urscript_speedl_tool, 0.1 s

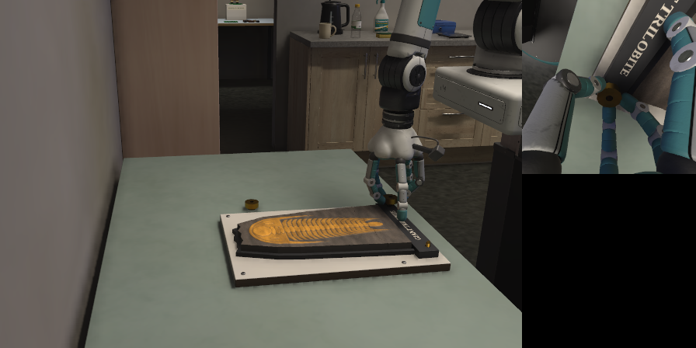R 268 430 1066, 0 100 0, -96 0 30, 24, tips 0 -20 146, 89 -29 145, 12 16 146, -12 17 147, -89 -29 145. Base. Camera 1332, 0 34 94, 100 -1 0

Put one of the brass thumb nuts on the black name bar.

speedl(in_tool([0.000, 0.000, 0.000, -0.03, 0.02, 1.97]), a=5)
rq_move(239)
set_thumb([0.000, 0.000, 0.000])
set_index([0.000, 0.000, 0.000])
set_middle([0.000, 0.000, 0.000])
set_ring([0.000, 0.000, 0.000])
set_little([0.000, 0.000, 0.000])
set_base([0.000, 0.000, 0.00])
